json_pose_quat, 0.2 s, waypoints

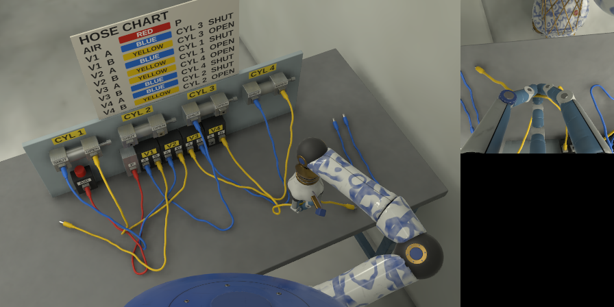R 337 -226 126, 0 0 -100, 58 82 0, 0, tips 0 -6 147, 6 2 147, -4 4 147. Base. Camera -221 230 1387, 52 -23 -82, -42 -91 -1
{"arm": {"position": [0.337, -0.226, 0.126], "rotation": [0.002, -0.303, -0.953, 0.002], "gripper": 0.000, "thumb": [0.000, -0.006, 0.147], "index": [0.006, 0.002, 0.147], "middle": [-0.004, 0.004, 0.147]}, "base": [0.000, 0.000, 0.000]}

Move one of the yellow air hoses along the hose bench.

{"arm": {"position": [0.333, -0.207, 0.101], "rotation": [-0.001, -0.278, -0.961, -0.002], "gripper": 0.037, "thumb": [0.000, 0.020, 0.130], "index": [-0.025, -0.014, 0.120], "middle": [0.027, -0.016, 0.119]}}
